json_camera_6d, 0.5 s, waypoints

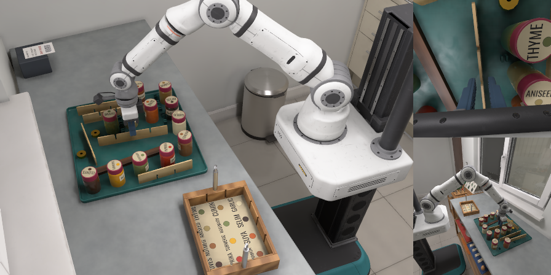R -247 -27 1450, 0 70 71, -25 -69 68, 20. Base. Camera 1071, 0 -70 -71
{"arm": {"position": [-0.247, -0.027, 1.450], "rotation": [-0.967, 0.182, -0.177, -0.254, -0.690, 0.678], "gripper": 0.020}, "base": [0.000, 0.000, 0.000]}

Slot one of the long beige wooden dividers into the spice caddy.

{"arm": {"position": [-0.247, -0.013, 1.464], "rotation": [-0.967, 0.179, -0.180, -0.253, -0.690, 0.678], "gripper": 0.000}, "base": [0.000, 0.000, 0.000]}
